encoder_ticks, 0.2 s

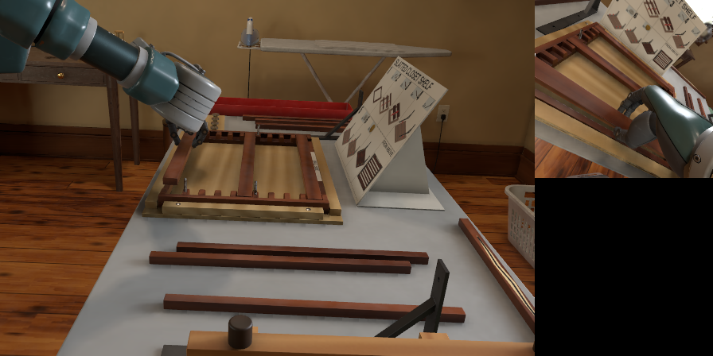R joints 58 -2 -92 99 24 -110 114, 414 170 75, 1 3 -100, 94 -35 0, 25, tips 15 27 124, 24 67 125, 6 67 125, -10 43 56, -22 42 51. Torso joints 735. Base. Camera 166 -991 464, 34 86 -38, 93 -35 5
2709,2021,1005,3173,2319,791,3342,25,15,27,124,24,67,125,6,67,125,-10,43,56,-22,42,51,735,0,0,2048

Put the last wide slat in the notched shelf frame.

2702,2023,1000,3169,2314,801,3348,10,16,44,119,23,59,123,6,58,122,-10,42,56,-21,42,51,735,0,0,2048
